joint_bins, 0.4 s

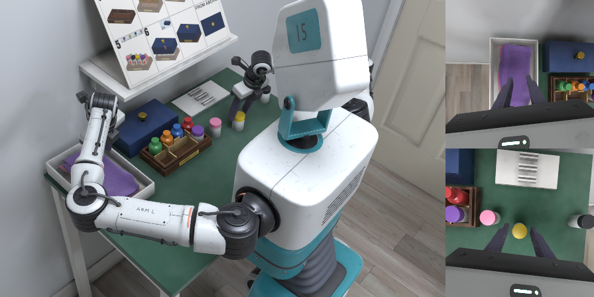R joints 63 68 -68 111 -111 81 -130, 475 -348 68, 25 -3 -97, -13 -99 0, 59. L joints 87 34 -83 85 78 -79 -122, 602 150 141, 30 -12 -95, 10 -98 15, 37. Torso joints 327. Base. Camera -263 754 1194, 41 -58 -70, -76 -64 8

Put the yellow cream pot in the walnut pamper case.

128 128 128 128 128 128 128 95 128 128 128 128 128 128 128 74 128 128 128 128
